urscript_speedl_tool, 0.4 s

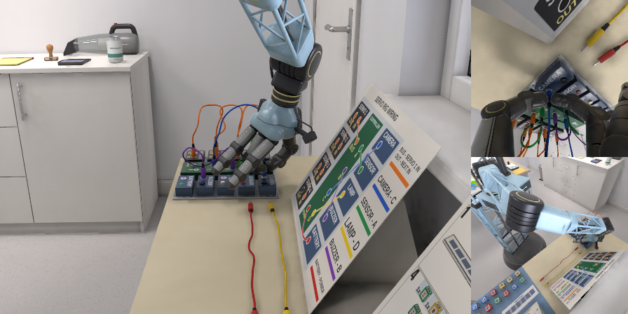R 62 415 1089, -21 96 20, -77 -4 -63, 4, tips 0 -15 157, 30 126 155, 0 12 160, -30 122 159. Base. Camera 463, -1 33 94, 100 2 0

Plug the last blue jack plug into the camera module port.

speedl(in_tool([0.005, 0.000, 0.019, 0.00, 0.00, 0.00]), a=5)
rq_move(255)
set_thumb([0.000, 0.000, 0.000])
set_index([0.000, 0.000, 0.000])
set_middle([0.000, 0.000, 0.000])
set_ring([0.000, 0.000, 0.000])
set_base([0.000, 0.000, 0.000])
